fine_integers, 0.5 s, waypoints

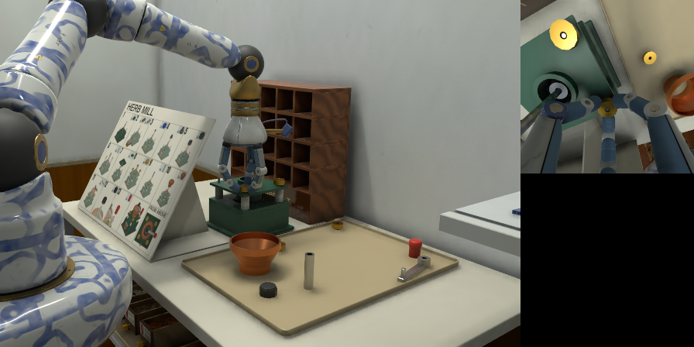R 544 155 939, 0 -1 -100, -80 -61 1, 19, tips 0 -17 145, 16 7 146, -14 10 145. Base. Camera -52 -717 1219, 57 79 -23, 81 -59 1
54385,15457,93877,28064,-13900,-1,1884,0,-1725,14505,1642,675,14570,-1382,1033,14513,0,0,0

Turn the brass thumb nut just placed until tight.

54439,15014,95253,28274,-13451,-16,2249,0,-1950,14556,1833,821,14618,-1573,1111,14576,-2,15,2
